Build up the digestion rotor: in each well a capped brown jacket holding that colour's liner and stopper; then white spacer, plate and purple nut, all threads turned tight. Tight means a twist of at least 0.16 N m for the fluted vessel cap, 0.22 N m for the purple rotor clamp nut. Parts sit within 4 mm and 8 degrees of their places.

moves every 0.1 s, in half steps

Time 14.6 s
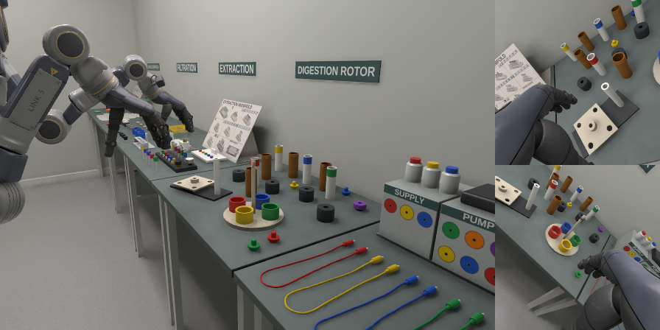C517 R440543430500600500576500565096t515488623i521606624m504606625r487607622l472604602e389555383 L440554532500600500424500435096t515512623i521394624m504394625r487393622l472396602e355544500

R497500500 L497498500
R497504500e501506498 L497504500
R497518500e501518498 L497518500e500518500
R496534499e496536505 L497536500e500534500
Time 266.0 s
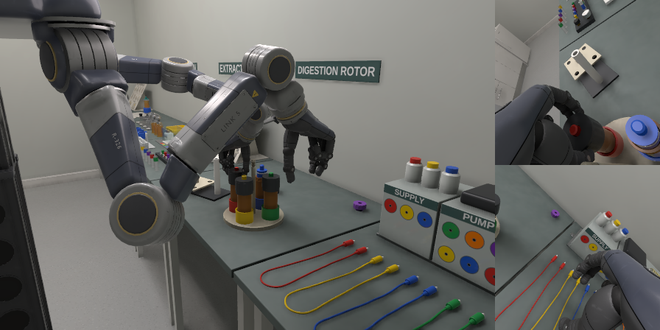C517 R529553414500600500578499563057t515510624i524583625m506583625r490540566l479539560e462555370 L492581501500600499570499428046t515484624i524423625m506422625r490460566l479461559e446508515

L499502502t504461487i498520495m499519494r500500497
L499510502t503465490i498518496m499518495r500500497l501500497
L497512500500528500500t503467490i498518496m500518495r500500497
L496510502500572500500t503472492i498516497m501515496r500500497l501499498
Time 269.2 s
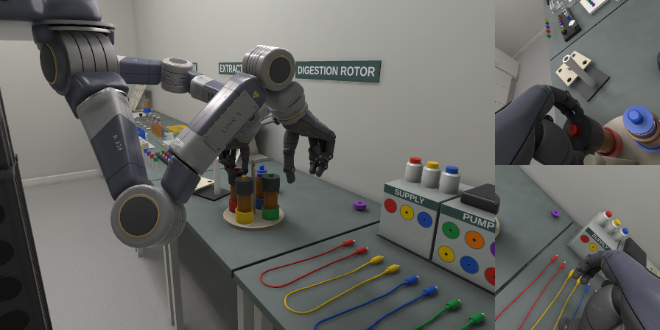C517 R529553414500600500578500562057t515510624i524583625m506583625r490540566l479539560e462556369 L492581501500600499565500424048t515485624i524422625m506421625r490460566l479461559e446509517

L496502502t501491499i499504500m500504499r500500499
L496508502t502475495i499511498m499511497r500500497l500500498
L497514500500514500500t504461488i498518496m499518494
L497512500500554500500t503463489m499517495r500500497l501500497
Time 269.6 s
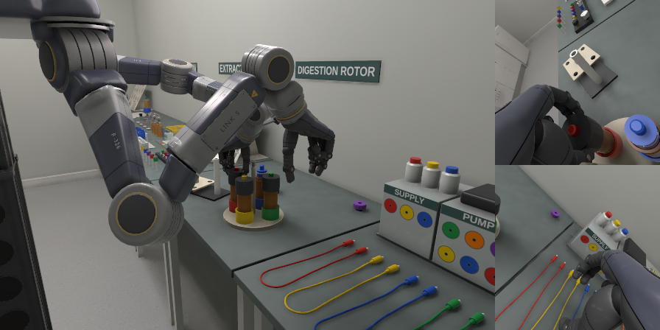C517 R529553414500600500578499563057t515510624i524583625m506583625r490540566l479539560e462555370 L492581501500600500569500428044t515483624i524424625m506423625r490460564l479460558e446509515

L497510500500592500500t502465490m500518496r500500497e489476542
L497510500500606500500t502469492i499516497m500516496r500500497l501499498e484466551
L496510502500608500500t501473493i499514497m500514497r500500497l500500498e482464554
L496510502499610502500t501477495i499511498m500511497r500500497l500500498e476464562
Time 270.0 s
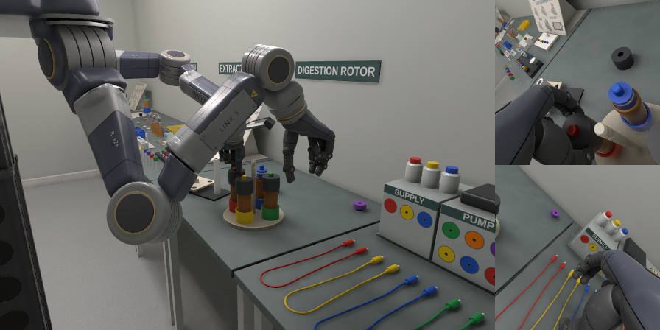C517 R529553414500600501578499563057t515510624i524583625m506583625r490540566l479539560e461555370 L492582501501600500512500401043t516483624i524425625m506423625r490460561l479460555e443502526

Re507500498 L496510502499610502500t500482497i499509499m500509499l500500498e469466564
L496510502500610500500t500484497i499507499m500507499r500499498l500499498e462462564
L496510502502610501500t500485498i499506499l500499498e455464566
L493510502502610501500r499499498e448470566
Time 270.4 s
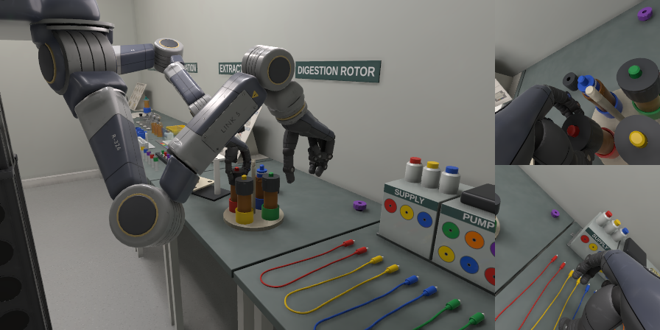C517 R529553414500600501578499563057t515510624i524583625m506583625r490540566l479539560e462555370 L492582501500600500429500430044t515484624i524425625m506424625r491460558l479459552e435493540

L495510504500610500500t501480497i499508499m500508499r499499499l500499499e445468563
L495508504500610500500t501475495i499509499m500510498l500499499e447464550
L495506504500596500500t500483498i499506500m500507499e463464529
L495500504500556500500t500497500i500502500m500502500l500501500
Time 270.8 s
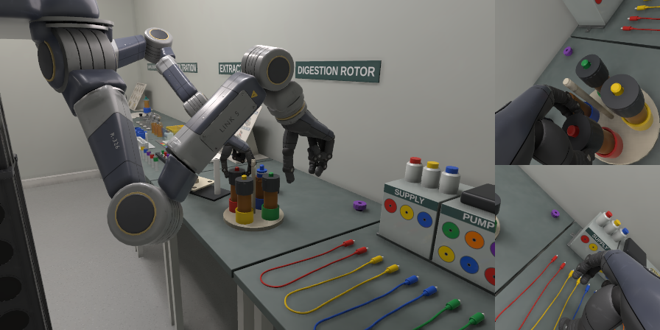C517 R528553414500600501578499563057t515510624i524583625m506583625r490540566l479539560e462555370 L492582500499600500400499499044t515484624i524425625m506424625r490459557l478458551e424484549

L498496503501520498500t500502500i500499500m500499500
L496498502t499503500i500498500m500498500r500501500
L494498501500488500500t499503500i500497500m500496500
L494498501500446500500t499504500i500496500m500496500e517528490
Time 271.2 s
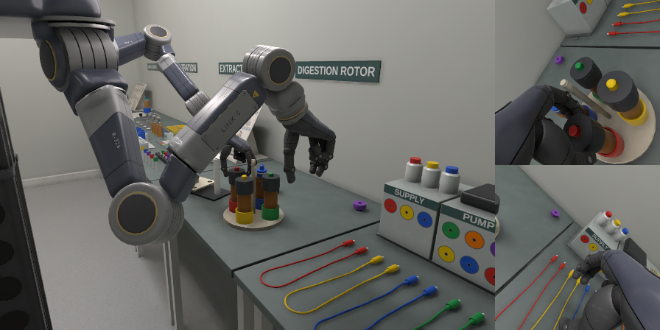C517 R529553414500600500578500563057t515510624i524583625m506583625r490540566l479539560e461555370 L492581501499600500400499503050t516488624i524423625m506421625r490460557l478459552e423484550

L496498499500408500500e539538469
L498498499501392498500t499501500i500497500m500498500r500500503l501501502
L500498500501390498500i500498500r500501504l501501505e557542441
L498498499500390500500i500498500m500499500r500500506e556538432
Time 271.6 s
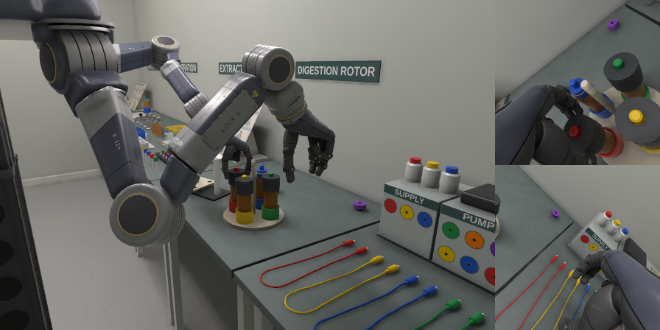C517 R529553414500600500578500562057t515510624i524583625m506583625r490540566l479539560e462555370 L492581501500600499418499442056t515490624i524419625m506418625r490460558l478460553e433492542

Re502500501 L496500499500390500500t500494500i500505500m500505500r500500507l500501506e551538426
L496500499502390501500i500505500m500505500
L496498499502404501500t500495500i500505500m500505500e533536437
L496498499502444501500t500501500i500503500m500503500
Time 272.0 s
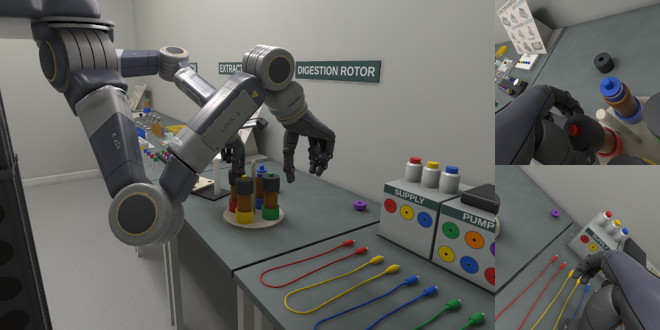C517 R529553414500600501578499563057t515510624i524583625m506583625r490540566l479539560e462555370 L492581501500600500494499400048t515486624i524422625m506422625r490460566l478461560e442500527

Lt501489499i499505499m500505499r500499499l501499499
Lt502473495i499512498m500511497r500500497l501499498
Lt504459487i498519495m500517494l501500497
Lt504460487i498520495m500518494r500500497l501500497
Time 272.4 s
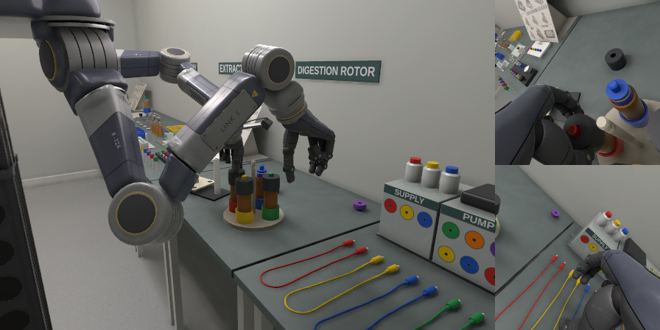C517 R529553414500600500578499563057t515510624i524583625m506583625r490540566l479539560e461555370 L491581501500600500502500400044t515483624i524424625m506424625r490460564l479461558e443501526

L499504502t504459486i498523495m499521493r500500497
L499518502t504460486r500500497l500500498
L497530500500514500500r500500497l500500498
L496530502497554500500t504459486i497521495l500500498
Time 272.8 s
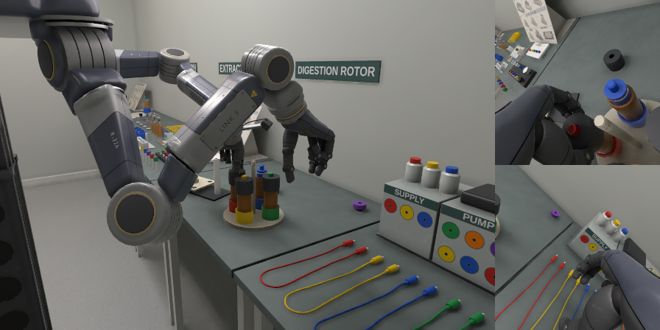C517 R528553414500600501578499563057t515510624i524583625m506583625r490540566l479539560e461555370 L492582501501600501498501400043t515483624i525425625m505425624r490460560l479461555e443502526

L498528503499594502500r500499497l500499498e475478553
L498528503499610502500e466470562
L494528501499612504500e458468566
L494528498499614504500t500459486m501518495r500499498l500499498e454468561
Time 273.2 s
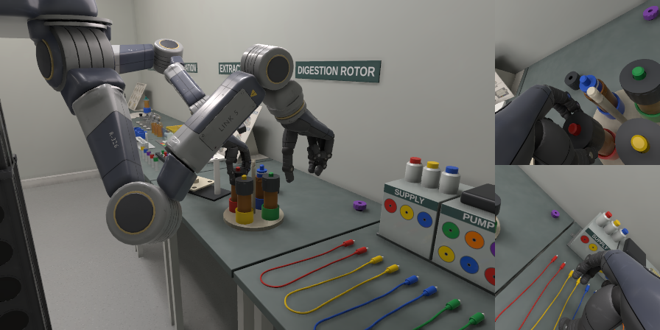C517 R528553414500600501578499563057t515510624i524583625m506583625r490540566l479539560e461555370 L492582501501600500431500427042t522483624i523425625m504427623r490459558l479460553e435494539

L494528498500614503500e449474557
L494528498499616502500e450472550
L494526498499602502500t495458486m502515496r499498499
L492526497500560503500
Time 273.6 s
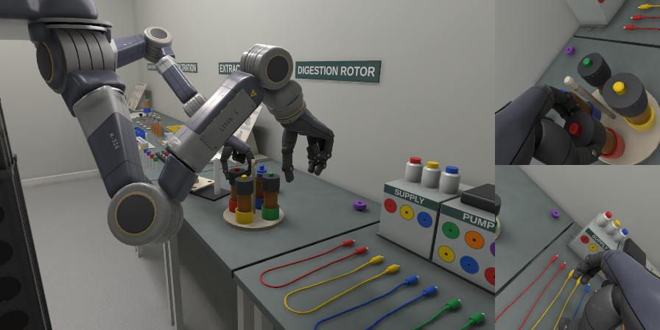C517 R528552414500600501578499563057t515510624i524583625m506583625r490540566l479539560e462555370 L492583501501600500401501490041t526484624i523426625m504429623r490459556l478459551e425484549

L492526497500522503500
hold
hold
L492514497e497514508
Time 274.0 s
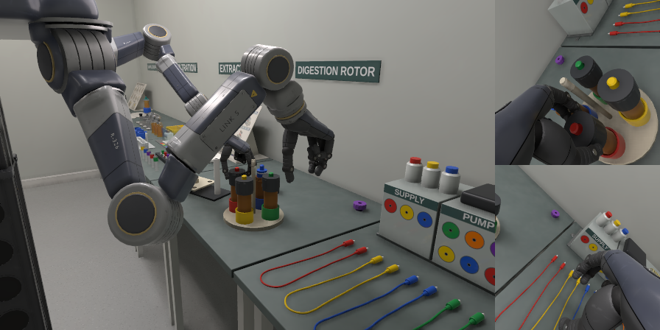C517 R528553414500600501578499563057t515510624i524583625m506583625r490540566l479539560e462555370 L492583501501600500400501505041t528483624i523426625m504429623r490457556l478459551e424483549

L492502497t495468492i499516497m501511498e490512513
L495498496t499489498i500506499m500505498e493506510
L494496495t502501500i499500500m500500499
Lt502502500i499498500m500499500
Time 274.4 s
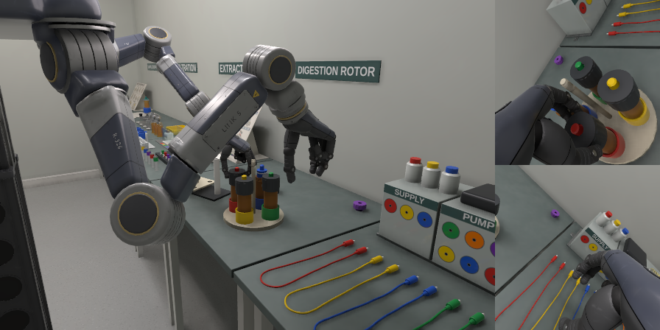C517 R529553414500600500578500563057t515510624i524583625m506583625r490540566l479539560e462555370 L492582501500600500400500506043t527485624i523424625m504428623r490457556l478459551e423484550

Lt501503500i499497500m500497500
Lt501503499i500496500m500496500
Lt494505500i501494500m501491501r500502504l500500503
Lt491503500i501496500r500501504l500501503
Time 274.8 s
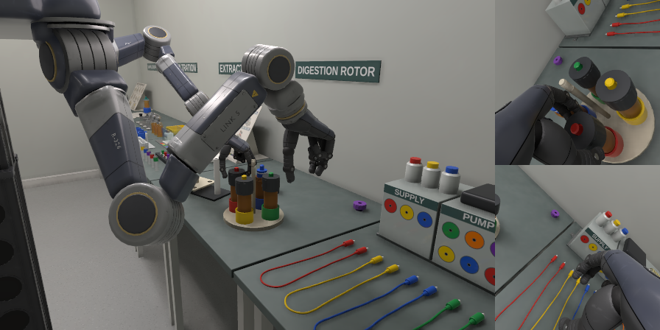C517 R529553414500600501578499563057t515510624i524583625m506583625r490540566l479539560e462555370 L492582501500600500400500507053t527489624i523419625m504423623r490458557l478459552e423484550

Lt490501501m502494502r500502507l501502506
Lt493499500m501498501
Lt496499500r500500503l500500503
L497500500t498499500m501500500r500500502l500500502
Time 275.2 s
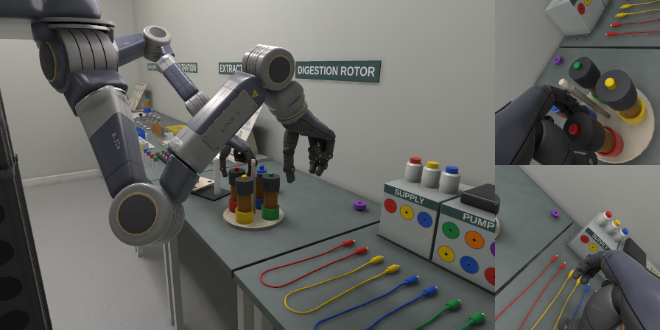C517 R529553414500600500578499563057t515510624i524583625m506583625r490540566l479539560e462555370 L492582501499600500400499507057t516490624i523417625m506417625r490459564l478461558e423484550

Lr500500502
Lt499500500
Lt499500500r500500502l501500501
L497486500
L497462500
L502440507e484458501
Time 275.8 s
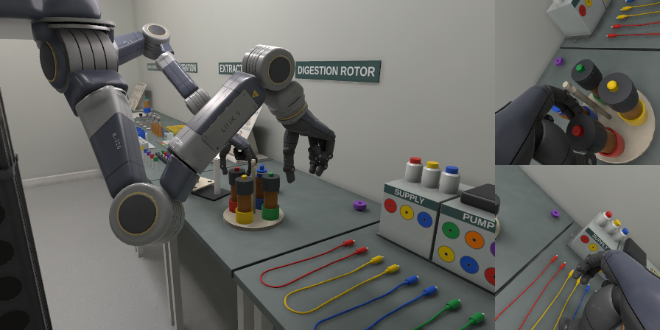C517 R529553414500600500578500563057t515510624i524583625m506583625r490540566l479539560e462555370 L492578501500600500400500507057t515489624i523417625m507417625r490459566l479461559e422481550

L513430522500498500500e473460509
L526446545500494500500e473492519
L541480569500492500500e483518520
L550514580500490500500t500501500i500498500m500498500e499532512
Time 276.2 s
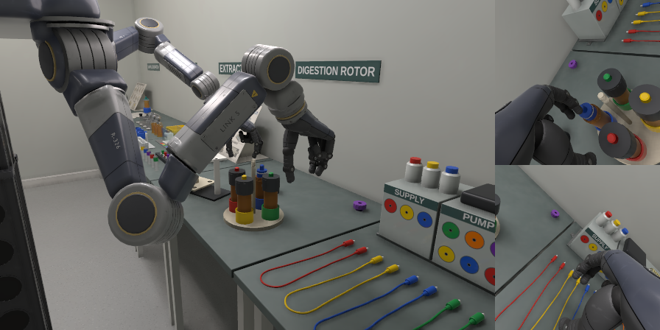C517 R529553414500600501578499563057t515510624i524583625m506583625r490540566l479539560e462555370 L496567508500600500400500504057t515490624i523417625m507417625r490459566l479461559e417478553

L553532583500490500500e508540506
L551542579500490500500m500499500e513546502
L547548573500490500500t500501500e514556501
L545556569500492497500e517566498
